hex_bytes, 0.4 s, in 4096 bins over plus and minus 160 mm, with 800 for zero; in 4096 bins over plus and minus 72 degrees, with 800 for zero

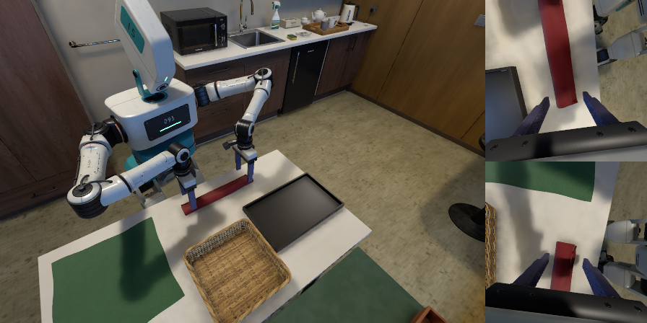R -205 813 615, 2 100 -3, -56 4 83, 84. L 31 813 776, 2 100 -3, -56 4 83, 84. Base. Camera 1651, 2 69 73, 100 -3 0

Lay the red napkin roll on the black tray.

7F37D17E37D38027FF57A8127C47E87D28027FF57E800800800
